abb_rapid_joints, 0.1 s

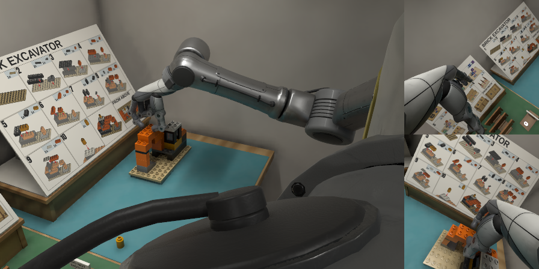R joints 34 37 -22 93 42 -69 20, 733 -276 115, 0 13 -99, 97 23 3, 13, tips 16 29 121, 18 68 122, 7 49 67, -11 46 60. L joints 58 49 -32 129 53 -110 67, 607 185 370, 0 0 -100, -100 0 0, 104, tips 9 10 133, 25 -112 135, 6 -113 135, -11 -113 131. Torso joints 732. Base. Camera 87 282 581, 55 -67 -50, -77 -63 0
T_ROB_R: MoveAbsJ [33.9,36.8,-22.5,93.2,42.3,-69.5,20.4], vmax, fine, tool0;
T_ROB_R: g_MoveTo 12.8;
T_ROB_R: Set_thumb [16.3,29.2,121.0];
T_ROB_R: Set_index [18.3,67.9,121.9];
T_ROB_R: Set_middle [7.0,48.5,67.5];
T_ROB_R: Set_ring [-10.7,46.3,60.1];
T_ROB_L: MoveAbsJ [58.5,48.8,-32.4,128.6,53.1,-110.1,67.5], vmax, fine, tool0;
T_ROB_L: g_MoveTo 103.7;
T_ROB_L: Set_thumb [8.8,9.9,133.1];
T_ROB_L: Set_index [24.9,-112.5,134.8];
T_ROB_L: Set_middle [6.5,-112.6,135.3];
T_ROB_L: Set_ring [-11.4,-113.3,131.3];
Set_torso [731.7];
Set_base [0.0,0.0,0.0];

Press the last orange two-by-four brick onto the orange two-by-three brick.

T_ROB_R: MoveAbsJ [34.9,37.6,-21.8,94.7,43.1,-71.6,21.3], vmax, fine, tool0;
T_ROB_R: g_MoveTo 14.8;
T_ROB_R: Set_thumb [15.6,27.3,120.9];
T_ROB_R: Set_index [18.1,68.7,121.9];
T_ROB_R: Set_middle [7.0,48.1,67.2];
T_ROB_R: Set_ring [-10.6,46.0,60.2];
T_ROB_L: MoveAbsJ [58.4,48.8,-32.5,128.6,53.1,-110.1,67.5], vmax, fine, tool0;
